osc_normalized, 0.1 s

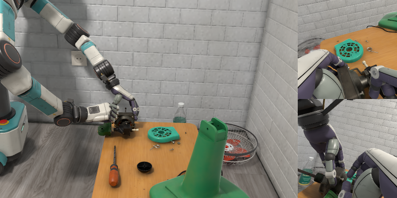R 551 -324 339, 61 38 -70, 78 -17 60, 0, tips 18 36 104, 19 60 104, 6 35 85, -8 30 77, -18 31 69. L 598 -305 331, -14 -45 -88, -98 16 7, 73, tips 12 -8 123, 21 -97 121, 4 -95 123, -12 -94 120, -28 -91 104. Camera 435 -1469 951, 20 89 -41, 98 -20 4

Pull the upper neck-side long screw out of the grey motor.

[0.024, 0.003, -0.010, 0.022, 0.091, 0.006, 1.00, 0.000, 0.000, 0.000, 0.000, 0.000, 0.000, 0.000, 0.000, 0.000, 0.000, 0.000, 0.000, -0.001, 0.005, 0.007, 0.000, 0.000, 0.000, 0.000, 0.000, 0.000, -0.25, 0.000, 0.000, 0.000, 0.000, 0.000, 0.000, 0.000, 0.000, 0.000, 0.000, 0.000, 0.000, 0.000, 0.000, 0.000]
